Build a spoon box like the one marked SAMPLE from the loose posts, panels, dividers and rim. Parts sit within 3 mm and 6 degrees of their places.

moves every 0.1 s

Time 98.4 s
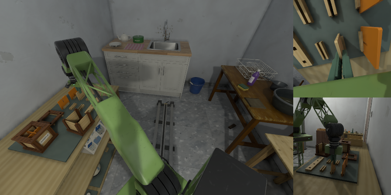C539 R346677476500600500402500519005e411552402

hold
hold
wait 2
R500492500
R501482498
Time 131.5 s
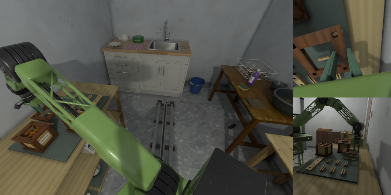C539 R298670413500600501402499520027e382547363

R502447500
R511451499500504500500
R522457498500509500500
R534472497499517500500
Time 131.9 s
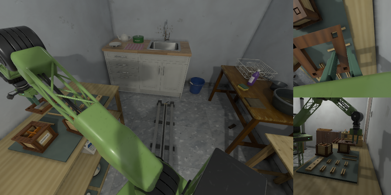C539 R305650412499600501404499529027e391533360

R543488497499524499500
R547497497500528499500
R546498496500529499500
R546498496500528499500
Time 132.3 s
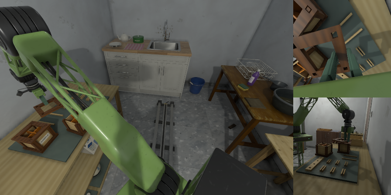C539 R325648411500600501425499566027e403520358

R546499496499528499500
R546498496499528500500
R546498497500528500500
R545499496500528499500
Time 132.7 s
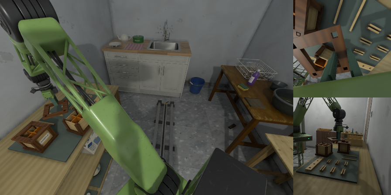C539 R345648409499600501460499592027e415509357

R545499497499529499500
R546500497499529500500
R546501496500528500500
R546503496500528499500
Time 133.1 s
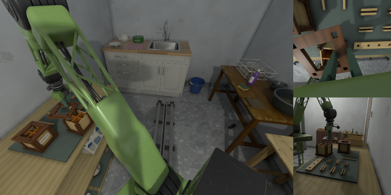C539 R366648407499600501503499600027e426502356

R545505497499527499500
R541511497499522500500
R535516497500515500500
R520518498500508499500
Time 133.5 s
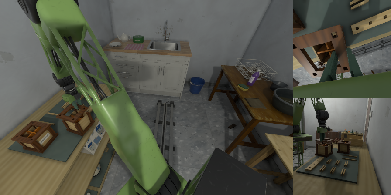C539 R382654406500600501532500595027e433498358

R506516500
R500511500
R500504500
hold
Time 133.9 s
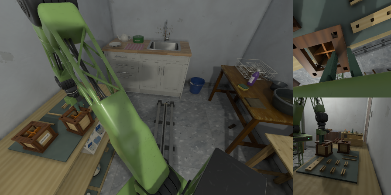C539 R383657406500600500533500594027e432500360

R500500500
hold
hold
hold
R499502501
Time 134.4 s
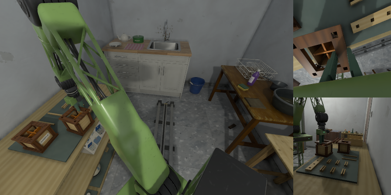C539 R383658406500600500533500595027e432500360

R499504501
R499506501499500501500
R500505500
R500505500
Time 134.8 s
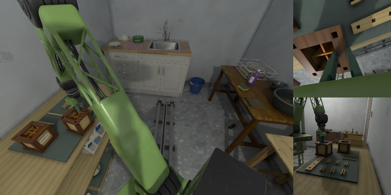C539 R382660406499600500533501595027e431501362

R500506499
R500506500
R500505500
hold
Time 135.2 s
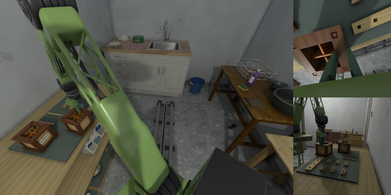C539 R383662406500600500533501595027e430503363

R500501500
hold
R500500500
R500500500500500500513
hold
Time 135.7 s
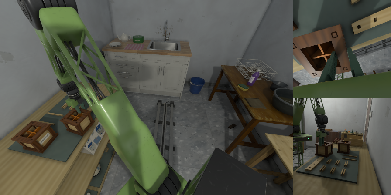C539 R383662406500600500533500595035e429503363

hold
hold
R500499500
R500493500
R500483500
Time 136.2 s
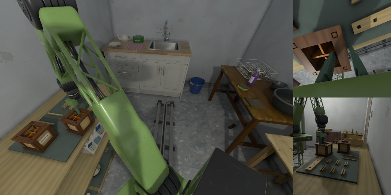C539 R383661406500600500533500595040e430502362

R500468500
R500456500
R501453499
R500459500
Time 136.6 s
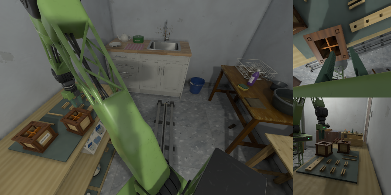C539 R383644406500600500533500595040e438494355

R500471500
R500482500
R500492501
hold
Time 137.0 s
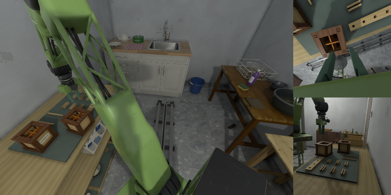C539 R383635406500600500533500595040e443490351

R500500500
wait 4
R499501500
hold
hold
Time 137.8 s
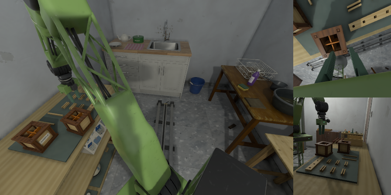C539 R382635406500600500533500595040e442490351

hold
hold
hold
hold
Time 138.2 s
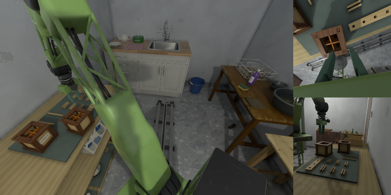C539 R382635406500600500533500595040e442490351

hold
hold
hold
hold
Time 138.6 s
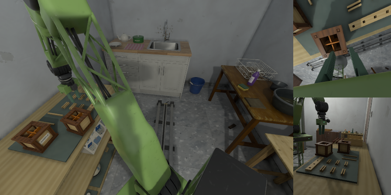C539 R382635406500600500533500595040e442490351

done
